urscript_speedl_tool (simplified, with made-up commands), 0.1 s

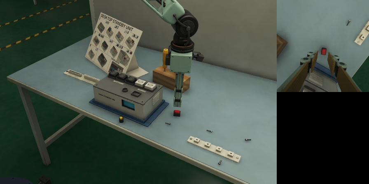R 157 669 925, 0 100 0, -18 0 -98, 38. Base. Camera 759, -1 56 83, 100 2 0

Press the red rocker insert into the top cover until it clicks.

speedl(in_tool([0.001, 0.005, 0.020, 0.00, 0.00, 0.00]), a=5)
rq_move(200)
set_base([0.000, 0.000, 0.00])
